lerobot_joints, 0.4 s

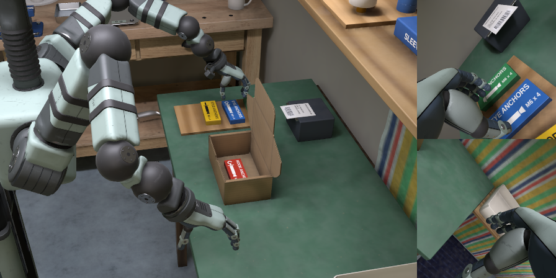R joints 148 -5 -75 124 -68 -11 -29, 383 -411 1059, 0 0 -100, 100 0 0, 81, tips 13 -10 103, 18 89 104, 3 90 105, -11 90 102. L joints 124 42 38 90 36 2 -41, 609 303 929, 0 -1 -100, -100 -2 0, 54, tips 13 -6 105, 18 -73 106, 3 -72 105, -11 -73 102. Torso joints 703. Base. Camera 244 -1127 1835, 16 79 -59, 98 -19 0
{"right_j1.pos": 148.4, "right_j2.pos": -4.6, "right_j3.pos": -75.4, "right_j4.pos": 124.0, "right_j5.pos": -67.6, "right_j6.pos": -10.6, "right_j7.pos": -28.8, "right_grip.pos": 100, "right_thumb_x.pos": 12.5, "right_thumb_y.pos": -10.3, "right_thumb_z.pos": 103.3, "right_index_x.pos": 17.8, "right_index_y.pos": 89.0, "right_index_z.pos": 104.3, "right_middle_x.pos": 3.3, "right_middle_y.pos": 89.6, "right_middle_z.pos": 105.3, "right_ring_x.pos": -10.5, "right_ring_y.pos": 89.9, "right_ring_z.pos": 102.2, "left_j1.pos": 124.3, "left_j2.pos": 41.9, "left_j3.pos": 37.7, "left_j4.pos": 89.8, "left_j5.pos": 36.1, "left_j6.pos": 2.5, "left_j7.pos": -40.6, "left_grip.pos": 67, "left_thumb_x.pos": 12.7, "left_thumb_y.pos": -5.6, "left_thumb_z.pos": 104.5, "left_index_x.pos": 17.7, "left_index_y.pos": -72.6, "left_index_z.pos": 105.6, "left_middle_x.pos": 3.2, "left_middle_y.pos": -72.4, "left_middle_z.pos": 105.3, "left_ring_x.pos": -10.7, "left_ring_y.pos": -73.2, "left_ring_z.pos": 102.2, "t1.pos": 702.6, "forward.pos": 0.0, "left.pos": 0.0, "turn_left.pos": 0.0}

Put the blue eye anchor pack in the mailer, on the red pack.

{"right_j1.pos": 148.3, "right_j2.pos": -4.6, "right_j3.pos": -75.3, "right_j4.pos": 124.0, "right_j5.pos": -67.6, "right_j6.pos": -10.5, "right_j7.pos": -28.8, "right_grip.pos": 100, "right_thumb_x.pos": 12.5, "right_thumb_y.pos": -10.3, "right_thumb_z.pos": 103.3, "right_index_x.pos": 17.8, "right_index_y.pos": 89.0, "right_index_z.pos": 104.3, "right_middle_x.pos": 3.3, "right_middle_y.pos": 89.6, "right_middle_z.pos": 105.3, "right_ring_x.pos": -10.6, "right_ring_y.pos": 89.9, "right_ring_z.pos": 102.2, "left_j1.pos": 119.7, "left_j2.pos": 42.2, "left_j3.pos": 37.5, "left_j4.pos": 89.9, "left_j5.pos": 32.7, "left_j6.pos": 6.0, "left_j7.pos": -41.1, "left_grip.pos": 67, "left_thumb_x.pos": 12.5, "left_thumb_y.pos": -5.8, "left_thumb_z.pos": 104.5, "left_index_x.pos": 17.7, "left_index_y.pos": -73.3, "left_index_z.pos": 105.6, "left_middle_x.pos": 3.2, "left_middle_y.pos": -72.3, "left_middle_z.pos": 105.3, "left_ring_x.pos": -10.6, "left_ring_y.pos": -73.5, "left_ring_z.pos": 102.2, "t1.pos": 702.9, "forward.pos": 0.0, "left.pos": 0.0, "turn_left.pos": 0.0}
